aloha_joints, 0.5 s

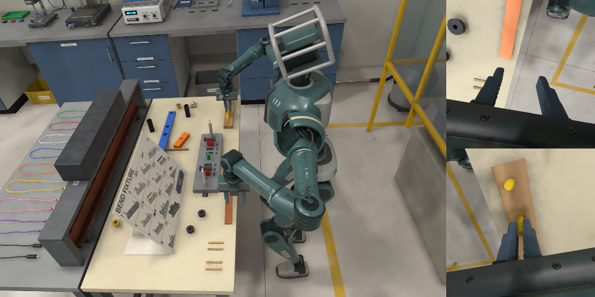R joints 97 79 -108 124 -95 80 -44, 350 -332 68, 0 0 -100, 100 0 0, 9. L joints 122 92 -119 137 -89 93 -43, 286 341 131, 0 1 -100, -100 -3 0, 50. Torso joints 401. Base. Camera 204 1107 1099, 10 -73 -67, -99 -6 -9
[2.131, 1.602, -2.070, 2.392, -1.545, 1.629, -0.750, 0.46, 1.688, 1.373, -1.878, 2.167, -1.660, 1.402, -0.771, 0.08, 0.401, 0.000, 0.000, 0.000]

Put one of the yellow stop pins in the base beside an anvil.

[2.131, 1.602, -2.070, 2.392, -1.546, 1.629, -0.750, 0.46, 1.861, 1.382, -1.865, 2.177, -1.531, 1.536, -0.783, 0.00, 0.401, 0.000, 0.000, 0.000]
